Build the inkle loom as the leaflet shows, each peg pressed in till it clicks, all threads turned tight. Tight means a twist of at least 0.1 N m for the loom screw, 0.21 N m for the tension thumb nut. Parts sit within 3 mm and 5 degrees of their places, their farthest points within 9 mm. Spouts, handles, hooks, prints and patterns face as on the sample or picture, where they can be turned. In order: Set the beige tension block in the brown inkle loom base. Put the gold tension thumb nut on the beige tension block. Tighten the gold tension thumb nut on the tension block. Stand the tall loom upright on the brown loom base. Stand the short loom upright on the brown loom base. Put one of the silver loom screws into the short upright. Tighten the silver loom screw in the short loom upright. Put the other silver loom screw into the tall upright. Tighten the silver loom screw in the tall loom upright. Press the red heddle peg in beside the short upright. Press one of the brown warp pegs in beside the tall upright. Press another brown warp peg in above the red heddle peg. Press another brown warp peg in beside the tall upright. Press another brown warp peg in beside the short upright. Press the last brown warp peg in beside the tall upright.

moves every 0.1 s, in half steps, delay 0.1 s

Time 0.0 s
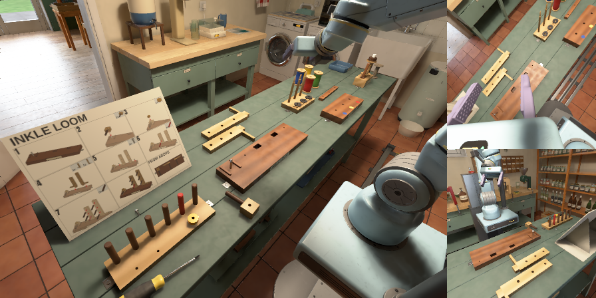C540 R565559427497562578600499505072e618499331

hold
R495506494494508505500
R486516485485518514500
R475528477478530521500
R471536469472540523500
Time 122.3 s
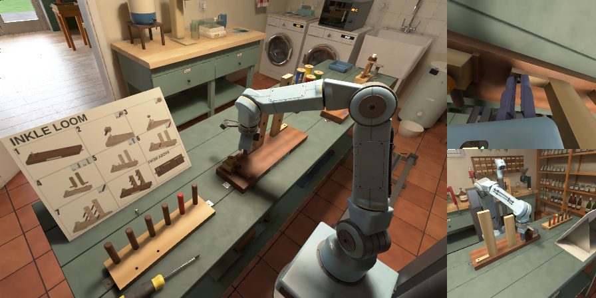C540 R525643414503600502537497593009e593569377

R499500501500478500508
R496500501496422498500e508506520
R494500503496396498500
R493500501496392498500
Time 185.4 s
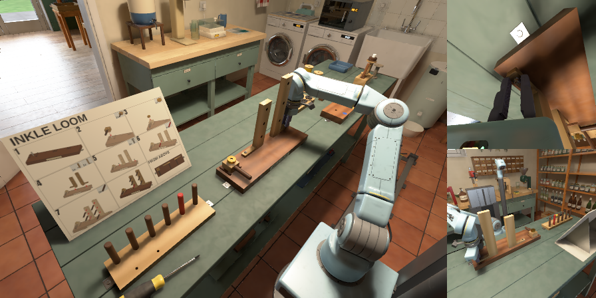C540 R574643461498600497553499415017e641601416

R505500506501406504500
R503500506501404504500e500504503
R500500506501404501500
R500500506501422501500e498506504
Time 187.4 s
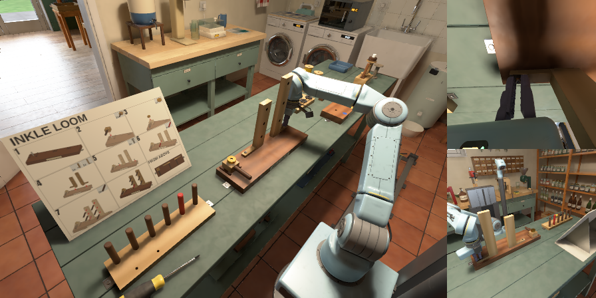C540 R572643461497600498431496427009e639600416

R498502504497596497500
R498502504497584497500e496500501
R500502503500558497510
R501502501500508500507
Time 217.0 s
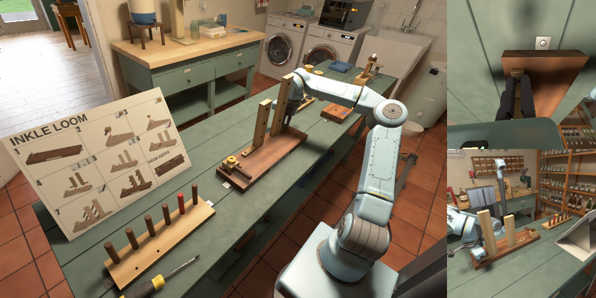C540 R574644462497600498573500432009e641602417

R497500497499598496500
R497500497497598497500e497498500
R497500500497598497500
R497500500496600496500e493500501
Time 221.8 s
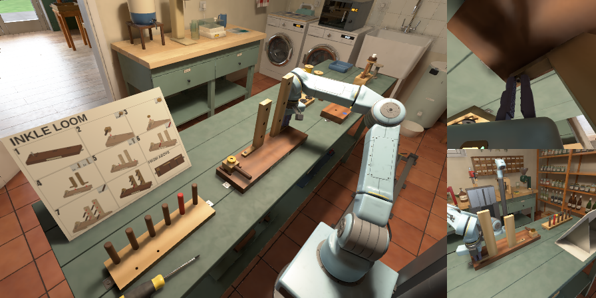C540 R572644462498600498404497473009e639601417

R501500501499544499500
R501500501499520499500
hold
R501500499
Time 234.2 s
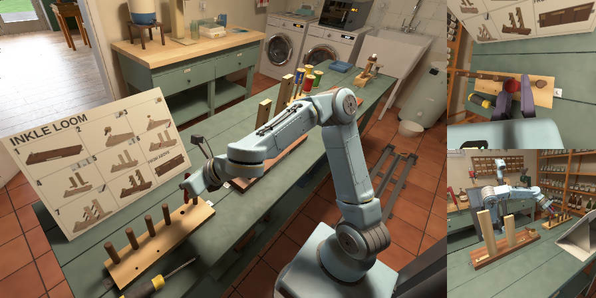C540 R479619354429567521552531580014e580580391

R545476524463544507500e539494513
R549480526463544507500
R550484527464542509500
R556488527464544509500
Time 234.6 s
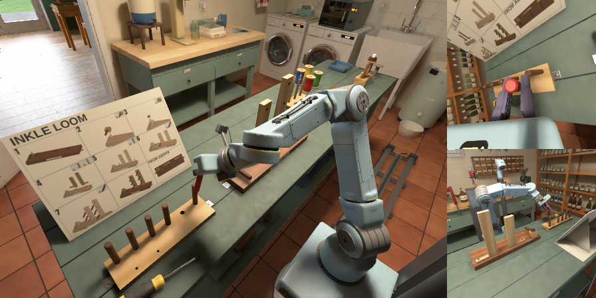C540 R489615360432569524570553548014e590579395

R558494530464544509500
R560500532466544510500e552508526
R563504535466544510500e551512529
R564508536466546510500e554514529
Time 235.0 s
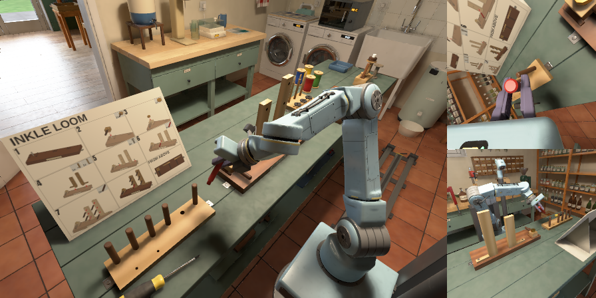C540 R502614367435571528575566507014e602580400

R565512535467544512500e554516529
R567518536467546512500
R567522536467546512500
R565524537468544513500
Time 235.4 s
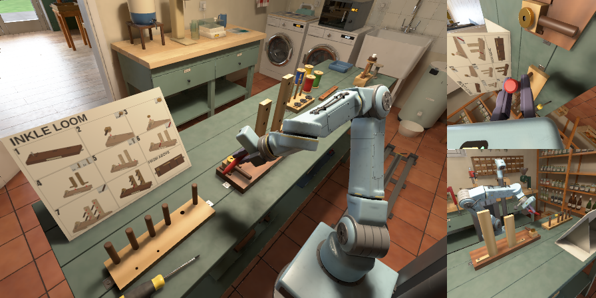C540 R517618374438572531563569465014e614584406

R564524539468544513500
R564526539468546513500e556532527
R562528537471546513500e553532524
R561528539470548515500e554534523
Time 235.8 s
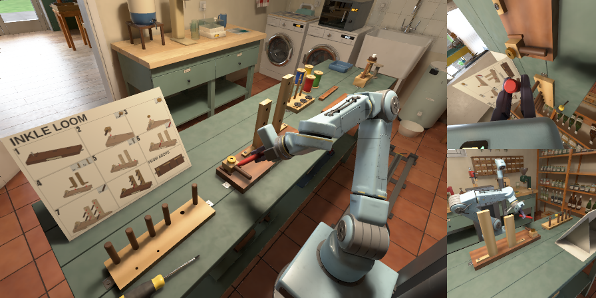C540 R531623383442573535538562432014e627591412

R557526537470546515500
R554526537473546515500
R554526537473548515500
R548522537473548518500
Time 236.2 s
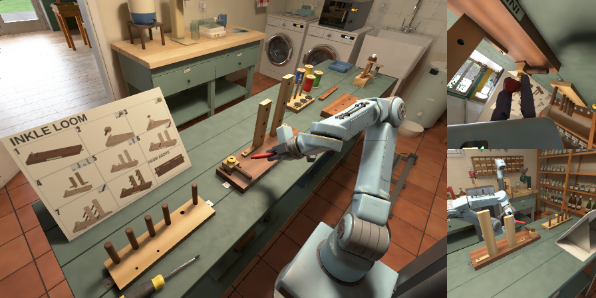C540 R543629391446575538504547412014e639598415

R543520537473548518500
R537518534473546518500e535532511
R533516535474546519500e532532511
R527514535474548519500e528526507
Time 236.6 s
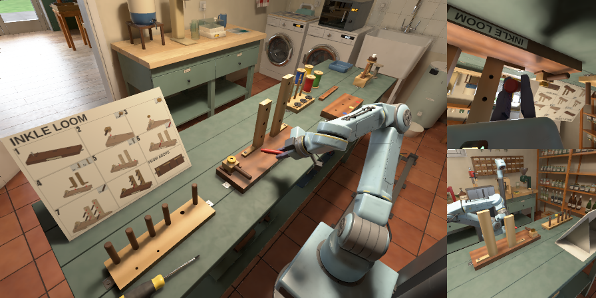C540 R552633399449576541466526410014e648606417

R520512533475548518500e520518503
R512508533478546518500e512516507
R502506534482538516500e505512506
R492504535485530514500
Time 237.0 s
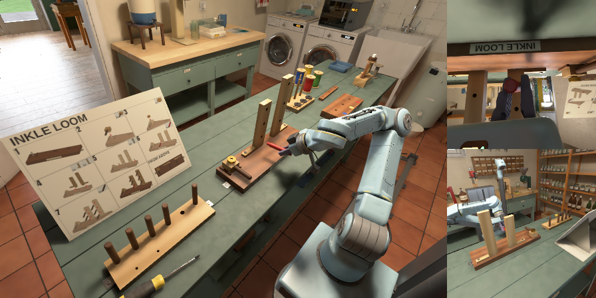C540 R555635406453576544436505424014e651609418

R488502528493516507500
R485500519
R487500512500500500500
R491500508
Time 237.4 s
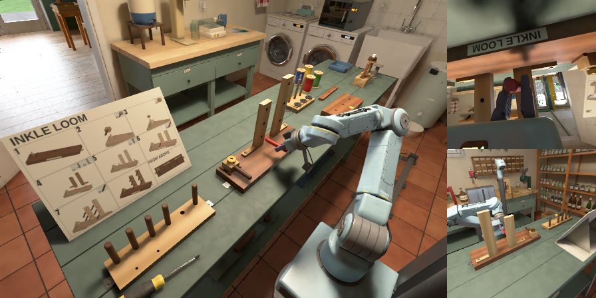C540 R552635411454577545430500428014e649610419

R496500504
hold
hold
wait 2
R494500505
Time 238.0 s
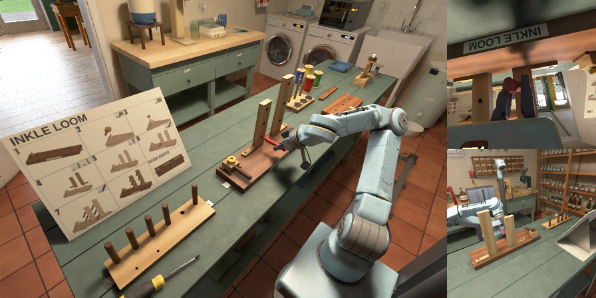C540 R551635411454577545430500428014e649610419

R490500510500500503500
R488500511
R493500510
R493500507
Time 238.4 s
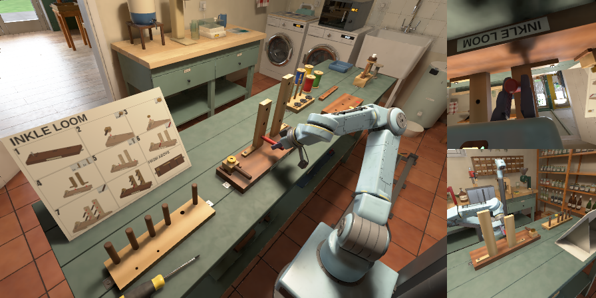C540 R549635413453576545430499428014e648610420

R494500505
R496500504
hold
hold
R494500505
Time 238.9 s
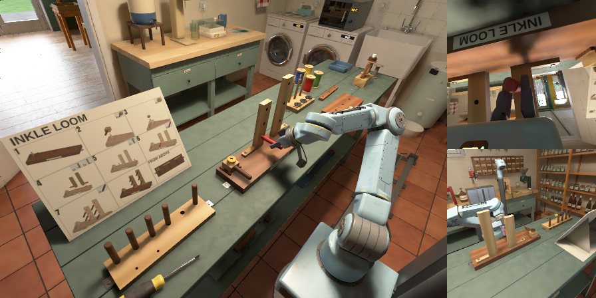C540 R549635414453576545430499428014e647610420

R490500510
R488500511
R488500511
R487502512
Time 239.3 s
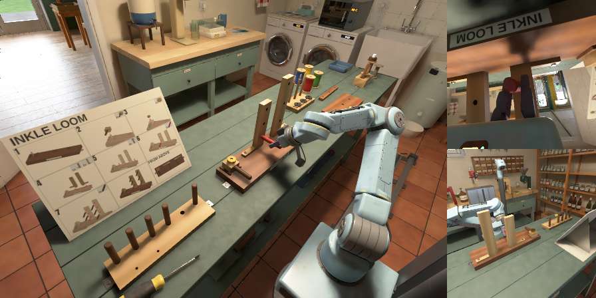C540 R548635415454577545430499429014e646610421

R485502514
R490502510
R488502511
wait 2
R494502505
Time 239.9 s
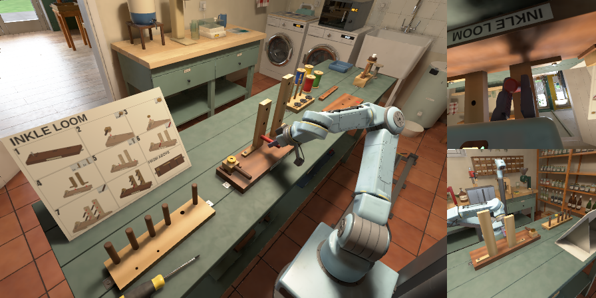C540 R547635416454576545430499429014e646610421

R500500500
R501500499e500504503
R503498497e497504503
hold
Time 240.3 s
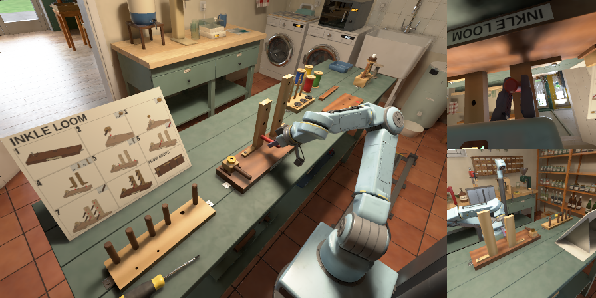C540 R547636416453576545430499428014e646610421

hold
R501498499500500500514
R503496497
R509482489
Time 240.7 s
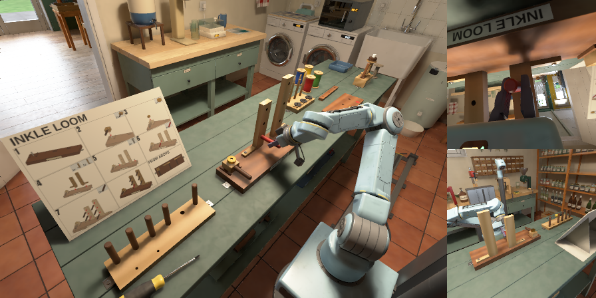C540 R547635415453576545430499428027e646610421

R516466476501498499500
R515458467509484492500
R510460464516470485500
R501468463522460482500
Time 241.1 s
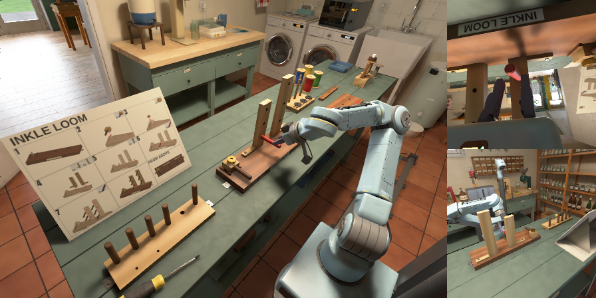C540 R550627409452576544439508421028e648605416

R493478469523454481500e495488494
R487484471525452480500
R484486468526452481500
R481488468526452481500
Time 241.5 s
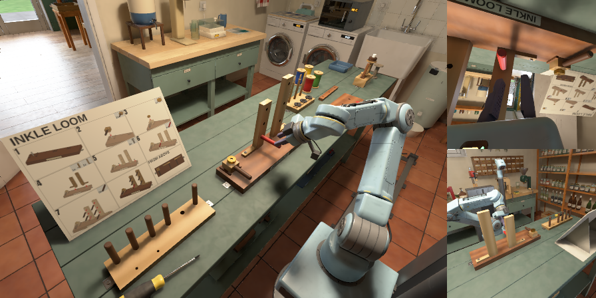C540 R548623402448575541472531409028e646601414

R478490468525454482500
R473490465527452482500
R471490464527452482500e469484499
R470492465527454482500e465486500
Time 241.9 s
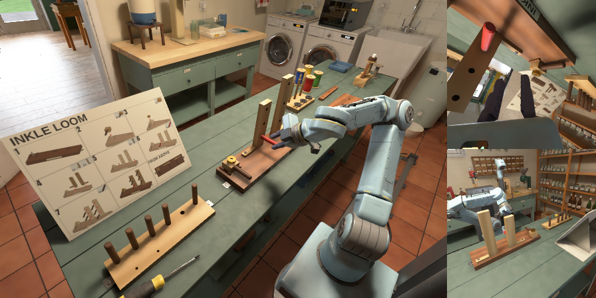C540 R542621394445575537510551414028e641597413

R469494464529454484500
R466494464530454485500
R463496463529454487500
R462498462530454485500
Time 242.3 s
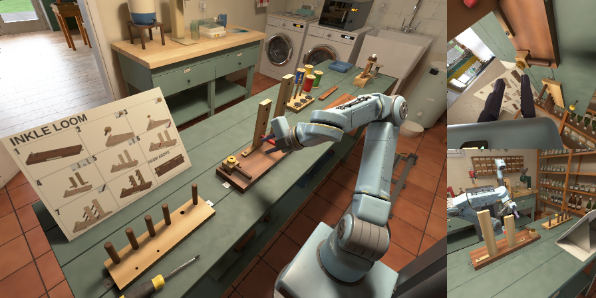C540 R535619386441573534543564437028e633593412

R462498462530454485500
R460498461532454487500
R460498463532454487500
R459500465532456487500e454484491
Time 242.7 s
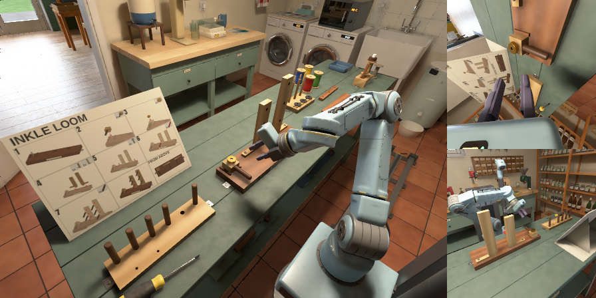C540 R526619378438572531567569473028e624588409

R459502465533456488500
R456502465534454490500
R459502468534456490500
R457504469534456490500
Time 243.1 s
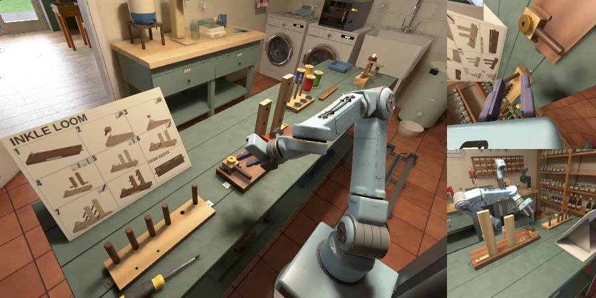C540 R517620371434570528575565514028e615585406

R457506469534456490500
R458506470534456490500
R458506473536456491500e461492487
R460508475536456491500e462494489
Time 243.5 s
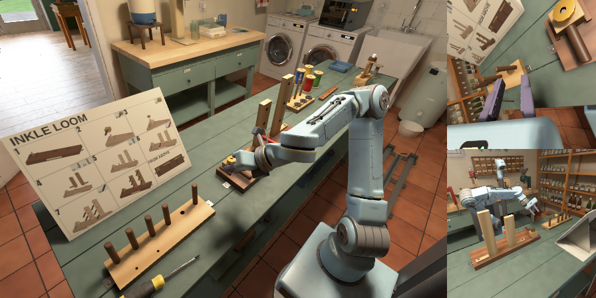C540 R508621364431568524568550554028e606582403

R460510477537458493500e464494488
R461510479537458493500
R464510482537458493500
R464514485538458494500
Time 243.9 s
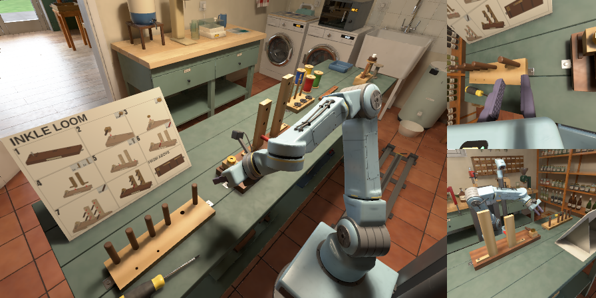C540 R499623360428566521548526583028e599581400

R464516488538460494500
R463520493531468495500
R463522496521474496500e465508500
R470520500511486498500e470512506
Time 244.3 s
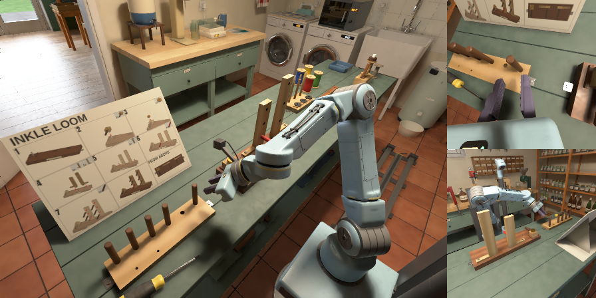C540 R491627358426564518526503596028e592580398

R479516504
R487510501
R491508503
R496504501
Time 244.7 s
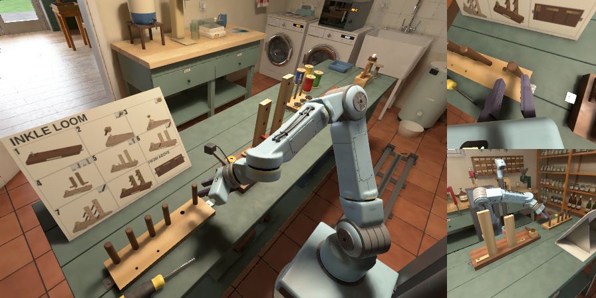C540 R487630359425564518524501597028e589582398

hold
hold
R489512502
R477524505
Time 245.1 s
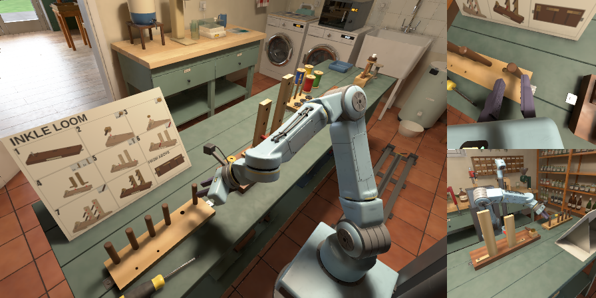C540 R486631359425564518524501597028e587582398

R472528505
R474522505
R477518502
R483512499
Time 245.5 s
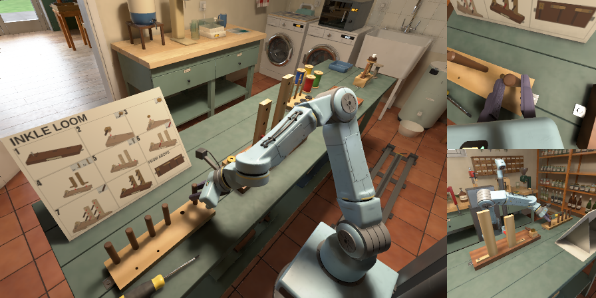C540 R481636360425564518525501597028e582584398

R490506498
R497502500
hold
R500500500500498500471
R500500500
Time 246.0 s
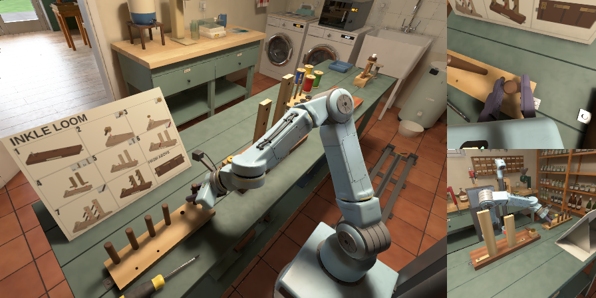C540 R479637360425564518524501597028e580585398

hold
hold
hold
hold
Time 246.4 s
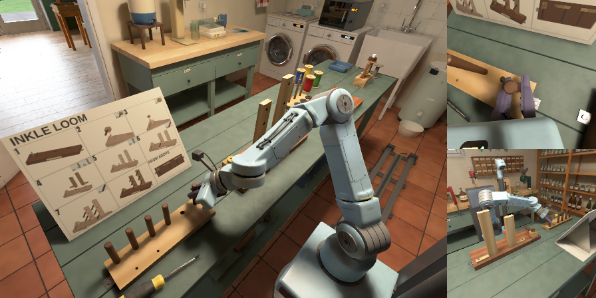C540 R479637360425564517524501597015e580585399

hold
hold
R500480500
R503460500499502501500e514490495
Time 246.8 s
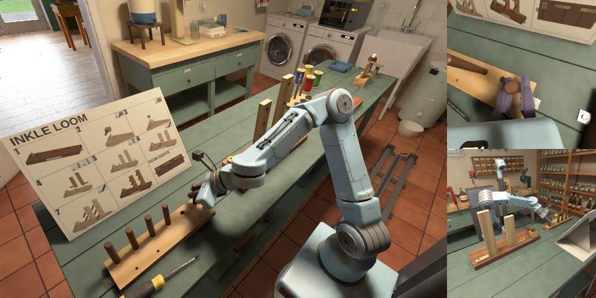C540 R479636360425564517524501597014e581585398

R513450505490514501500e523488495
R522456515480528499500e527486494
R532462519472538502500e533486494
R539476524467544503500e534488498
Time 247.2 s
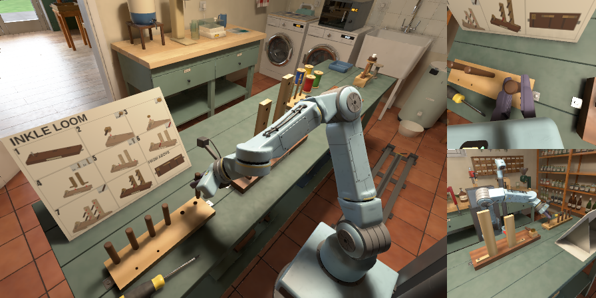C540 R484626362428566521540515590014e587582397

R544482527467546503500e538490500
R551486529469546505500e542490501
R557490532470548506500e548492504
R561490536471548508500
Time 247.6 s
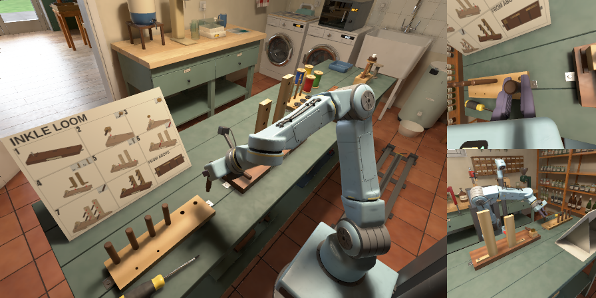C540 R495623368434570529567536565014e596580398

R565492537470548509500
R571494540471548510500
R574496543474548510500e565506513
R578496545474550510500e566510515
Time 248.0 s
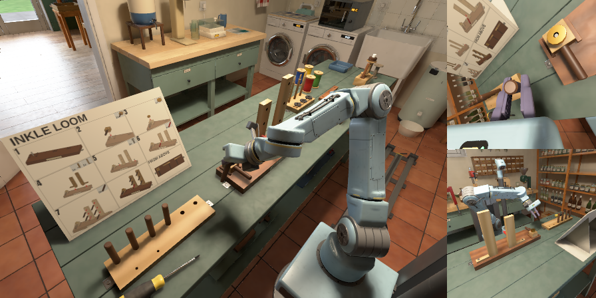C540 R510621377440572536580552528014e610580400

R576498546476550512500e569512512
R579498546477550513500e572514512
R582500549478550515500
R582502549480550516500
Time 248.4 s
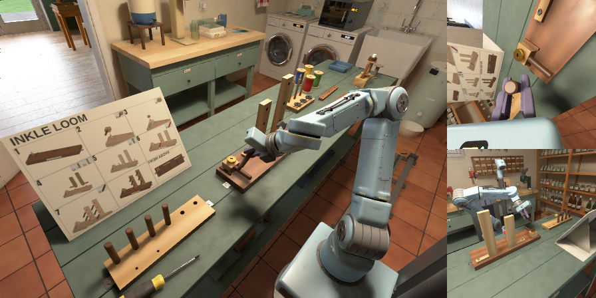C540 R528621387448573544577563487014e626583403

R580504551480550516500
R580504551481550518500
R578506551482548519500
R579508552484550521500e574532502
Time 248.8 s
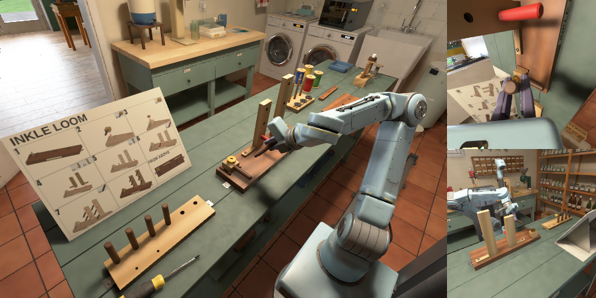C540 R546622398455573551556568452014e643589403

R573510552485550522500
R569512550485550522500
R566512550487548524500
R562514549488548525500
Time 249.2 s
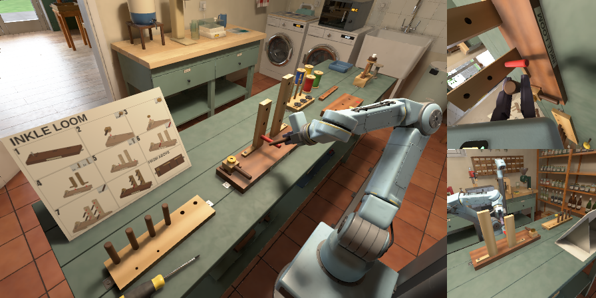C540 R561624409463573558522567429014e658595402

R557516546489550527500
R551518545491550528500e540528496
R544516544491548528500
R538516544492548529500
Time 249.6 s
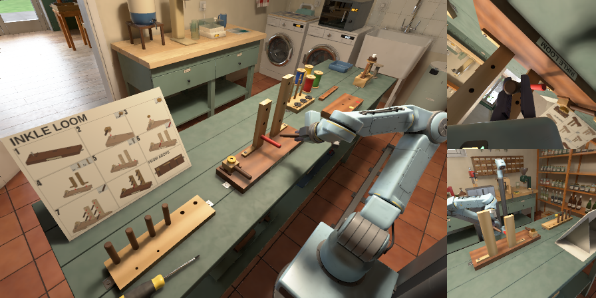C540 R572628419470570564480561424014e667602401

R528514542495548530500
R520514542495544530500
R507512540496536525500
R497508538499528520500
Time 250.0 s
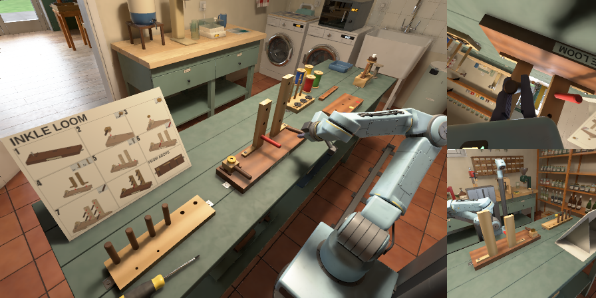C540 R577631428477568570445550433014e669604402

R486504529500516511500e482504519
R484502521
R487500512
R493498507
